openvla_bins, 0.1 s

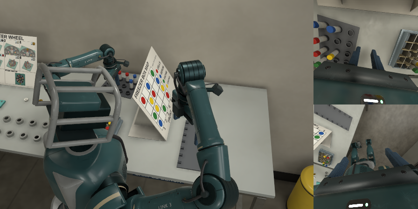R 92 71 916, 2 73 68, 47 59 -66, 110. L -218 -103 1607, 13 76 64, -33 64 -69, 32. Base. Camera 1122, -2 -73 -68

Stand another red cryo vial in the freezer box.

128 128 128 128 128 128 255 132 119 139 128 119 117 80 128 128 128
